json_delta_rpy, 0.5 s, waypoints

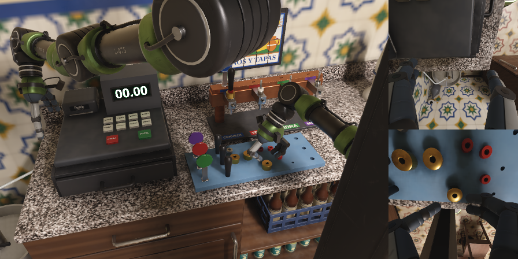R 426 -51 969, 0 -2 -100, 17 -99 2, 41, tips 0 -30 129, 12 29 131, -12 29 131. L 580 627 1149, 0 0 -100, -99 12 0, 126, tips 0 75 145, 12 -74 147, -12 -74 147. Base. Camera -289 327 1687, 79 -15 -60, -21 -98 -4

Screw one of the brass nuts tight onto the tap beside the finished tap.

{"right": {"position": {"x": 0.2, "y": -1.7, "z": -35.1}, "thumb": {"thumb_x": 0.0, "thumb_y": -0.1, "thumb_z": -0.1}, "index": {"index_x": 0.0, "index_y": -0.1, "index_z": -0.1}, "middle": {"middle_x": 0.0, "middle_y": 0.1, "middle_z": -0.1}}, "left": {"position": {"x": 0.0, "y": -0.1, "z": -0.1}}}
